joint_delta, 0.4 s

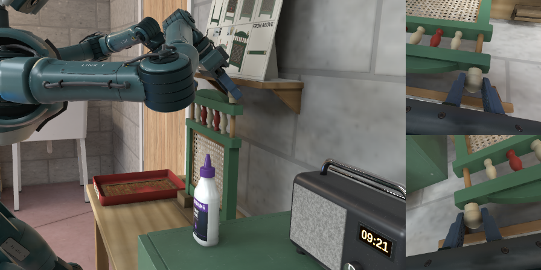R joints 90 40 -68 110 -124 99 -111, 546 -176 407, 66 -10 -74, 15 99 0, 29. L joints 104 38 -84 108 -112 80 -117, 543 105 410, 65 -12 -75, 17 99 -1, 29. Torso joints 331. Base. Camera 107 -1023 499, 38 90 -20, 92 -38 3

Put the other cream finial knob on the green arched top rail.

R508470486482482546564471 L490519510499524460423471 B500500500
